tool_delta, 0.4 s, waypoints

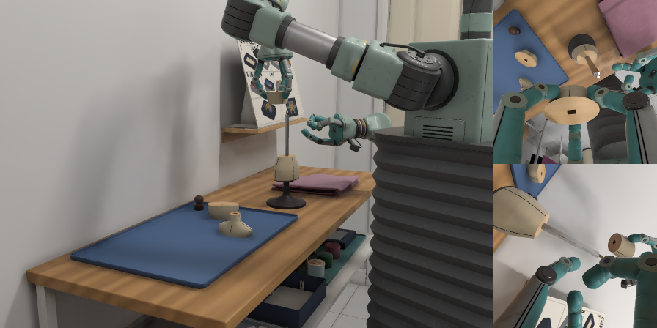R 174 177 1418, -95 0 -31, 0 -100 0, 10, tips 0 0 147, 16 10 108, -17 10 108. L 84 65 1360, 6 100 -3, 50 -1 87, 46, tips 0 26 145, 25 -16 146, -32 -19 147. Base. Camera 1228, 0 19 98, 100 1 0

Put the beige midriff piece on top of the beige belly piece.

R500500499500500500501t500500499i499499500m500500500 L500552517499499493485t499493497i486501496m521511492 B500500500
